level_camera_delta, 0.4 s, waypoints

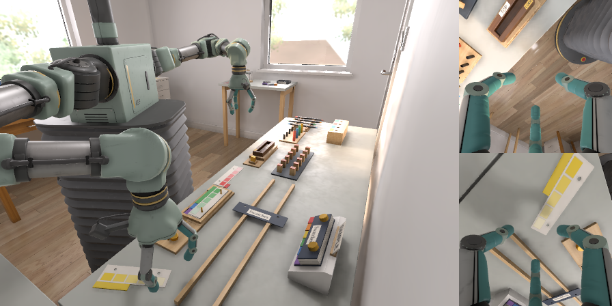R -142 402 349, 0 100 0, 13 0 99, 80, tips 0 -48 147, 41 24 147, -41 24 147. L 37 290 1064, 1 100 0, -70 1 -72, 75, tips 0 46 146, 39 -23 146, -39 -23 146. Base. Camera 460, -1 43 90, 100 3 0

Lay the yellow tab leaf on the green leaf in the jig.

R470493508500499500501t500500500i501500500m499500500 L500500500500500500499t500500500i501500500m499500500 B500500500
